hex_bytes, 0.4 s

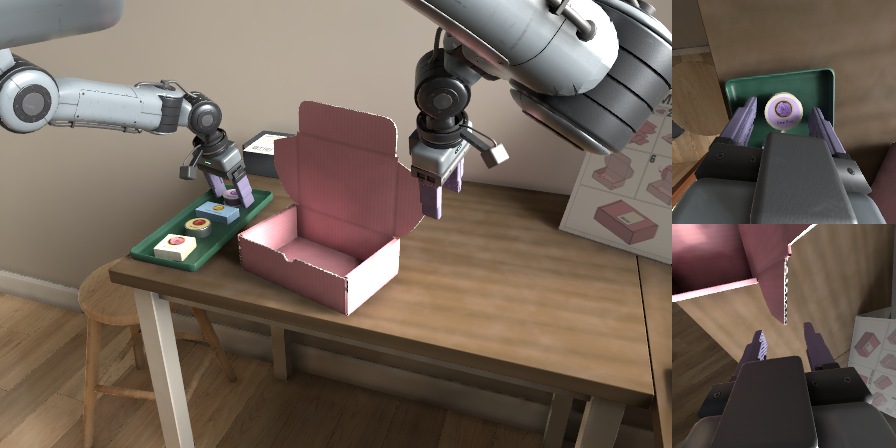R 160 396 817, 12 93 34, 57 -34 75, 54. L -226 546 1140, 19 95 25, 79 0 -61, 75. Base. Camera 1289, 0 48 88, 100 1 0

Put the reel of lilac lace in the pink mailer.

8008008008008008006BC8057FF801800800800A0F800800800
